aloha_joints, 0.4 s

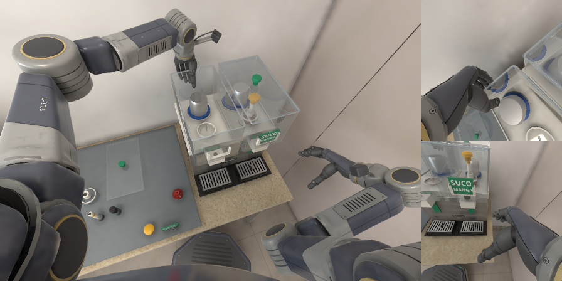R joints -15 14 70 107 35 -109 -35, 383 -289 256, -3 50 -87, 100 6 0, 96, tips 15 -12 123, 21 106 124, 4 106 125, -13 107 122, -28 104 102. L joints 17 93 -100 50 81 -68 54, 670 132 347, -22 -10 -97, -93 -26 24, 30, tips 15 -24 124, 21 -70 125, 4 -69 125, -12 -69 122, -28 -70 109. Torso joints 759. Base. Head 6 57. Camera 104 7 821, 54 5 -84, 10 -100 0
[0.294, 1.617, -1.746, 0.876, 1.418, -1.182, 0.939, 0.31, 0.015, -0.024, 0.124, 0.021, -0.070, 0.125, 0.004, -0.069, 0.125, -0.012, -0.069, 0.122, -0.028, -0.070, 0.109, -0.257, 0.250, 1.216, 1.866, 0.616, -1.907, -0.611, 1.00, 0.015, -0.012, 0.123, 0.021, 0.106, 0.124, 0.004, 0.106, 0.125, -0.013, 0.107, 0.122, -0.028, 0.104, 0.102, 0.759, 0.000, 0.000, 0.000, 0.099, 0.998]

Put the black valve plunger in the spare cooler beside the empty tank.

[0.296, 1.650, -1.769, 0.883, 1.457, -1.183, 0.938, 0.31, 0.015, -0.024, 0.124, 0.021, -0.069, 0.125, 0.004, -0.069, 0.125, -0.012, -0.070, 0.122, -0.027, -0.072, 0.109, -0.252, 0.255, 1.214, 1.870, 0.613, -1.914, -0.610, 1.00, 0.015, -0.012, 0.123, 0.021, 0.106, 0.124, 0.004, 0.106, 0.125, -0.013, 0.107, 0.122, -0.028, 0.104, 0.102, 0.757, 0.000, 0.000, 0.000, 0.099, 0.998]
